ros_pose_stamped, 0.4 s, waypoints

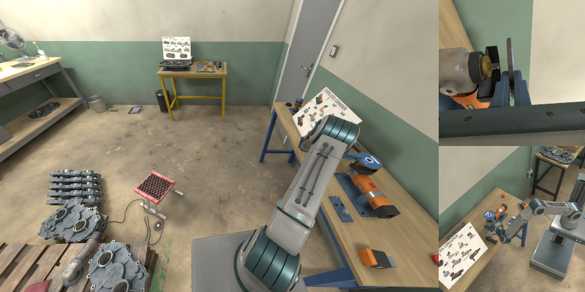R 376 -576 170, -54 -84 0, -1 0 100, 6. Base. Camera 5 138 703, 71 -10 -70, -14 -99 0
pose: {position: {x: 0.3762, y: -0.5765, z: 0.1700}, orientation: {x: 0.678, y: -0.202, z: -0.196, w: 0.679}}
gripper: {position: 0.0056}
base: {forward: 0.0000, left: 0.0000, turn_left: 0.000}

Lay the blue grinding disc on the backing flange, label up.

pose: {position: {x: 0.3807, y: -0.5802, z: 0.1649}, orientation: {x: 0.678, y: -0.198, z: -0.194, w: 0.681}}
gripper: {position: 0.0003}
